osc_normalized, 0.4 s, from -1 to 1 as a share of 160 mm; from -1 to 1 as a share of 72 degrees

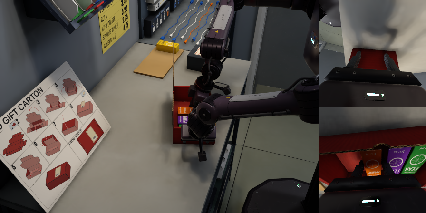R 538 -66 29, 31 -3 -95, 10 100 0, 51. L 545 102 38, -5 -57 -82, 100 -9 0, 69. Base. Camera 727 1039 891, -5 -80 -60, -100 6 -1

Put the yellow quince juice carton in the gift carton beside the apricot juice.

[0.003, -0.009, 0.245, 0.000, 0.000, 0.000, -0.09, 0.000, 0.000, 0.000, 0.000, 0.000, 0.000, -0.26, 0.000, 0.000, 0.000]
